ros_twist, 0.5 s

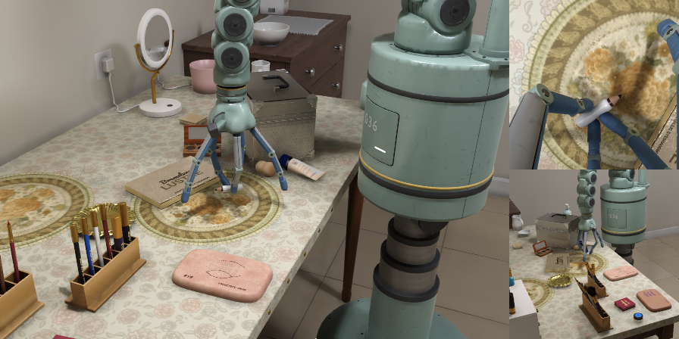R 442 -62 57, 0 0 -100, -10 -99 0, 12, tips 0 -12 192, 106 -35 188, 7 10 191, -7 10 191, -104 -34 188. Camera 782 926 623, -33 -83 -45, -93 36 1

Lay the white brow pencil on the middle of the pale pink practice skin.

twist: {linear: {x: 0.088, y: 0.204, z: 0.061}, angular: {x: 0.00, y: 0.00, z: 0.00}}
gripper: {position: 0.000}
thumb: {thumb_x: 0.000, thumb_y: 0.000, thumb_z: 0.000}
index: {index_x: 0.000, index_y: 0.000, index_z: 0.000}
middle: {middle_x: 0.000, middle_y: 0.000, middle_z: 0.000}
ring: {ring_x: 0.000, ring_y: 0.000, ring_z: 0.000}
little: {little_x: 0.000, little_y: 0.000, little_z: 0.000}
